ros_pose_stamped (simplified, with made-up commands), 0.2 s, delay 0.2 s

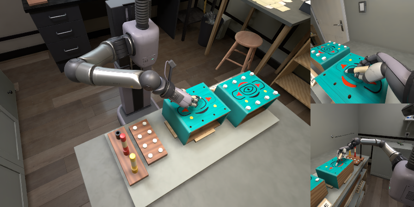R 520 -19 188, -13 74 -66, 99 17 0, 11, tips 12 27 105, 19 52 105, 5 50 105, -9 36 47. Base. Camera 800 -374 708, -50 33 -80, 49 87 4
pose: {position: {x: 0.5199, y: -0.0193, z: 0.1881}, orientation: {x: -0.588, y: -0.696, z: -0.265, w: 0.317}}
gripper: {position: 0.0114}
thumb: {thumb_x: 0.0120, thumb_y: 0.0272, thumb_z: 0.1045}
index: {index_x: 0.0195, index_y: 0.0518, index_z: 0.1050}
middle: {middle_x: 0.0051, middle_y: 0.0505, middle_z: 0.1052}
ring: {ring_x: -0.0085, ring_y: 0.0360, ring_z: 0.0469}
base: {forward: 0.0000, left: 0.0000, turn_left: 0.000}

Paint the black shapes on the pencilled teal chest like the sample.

pose: {position: {x: 0.5139, y: -0.0370, z: 0.1881}, orientation: {x: -0.588, y: -0.696, z: -0.263, w: 0.317}}
gripper: {position: 0.0000}
thumb: {thumb_x: 0.0136, thumb_y: 0.0422, thumb_z: 0.0995}
index: {index_x: 0.0188, index_y: 0.0419, index_z: 0.1013}
middle: {middle_x: 0.0049, middle_y: 0.0447, middle_z: 0.1029}
ring: {ring_x: -0.0084, ring_y: 0.0359, ring_z: 0.0472}
base: {forward: -0.0001, left: 0.0001, turn_left: 0.000}
